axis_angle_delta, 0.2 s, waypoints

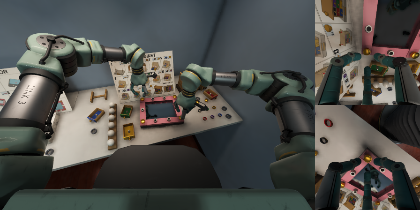R 442 -140 901, 0 -2 -100, -29 96 -2, 35, tips 0 -26 147, 22 13 146, -22 13 146. L 589 101 914, 0 0 -100, -75 -66 0, 36, tips 0 26 146, 22 -13 147, -22 -13 146. Base. Head 0 50. Camera 104 -1 1377, 64 0 -77, 0 -100 0

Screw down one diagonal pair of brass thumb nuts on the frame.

right position: 0.0 0.0 0.7; rotation: 0.00 0.00 1.00 11.5; gripper: 3.5; thumb: 0.0 0.0 0.0; index: 0.0 0.0 0.0; middle: 0.1 0.0 -0.1
left position: -0.1 0.0 0.3; rotation: 0.00 0.01 1.00 11.5; gripper: 3.6; thumb: 0.0 0.0 0.0; index: 0.0 0.0 0.0; middle: 0.0 0.0 0.0
base: 0.0 0.0 0.0
head: -0.2 0.0
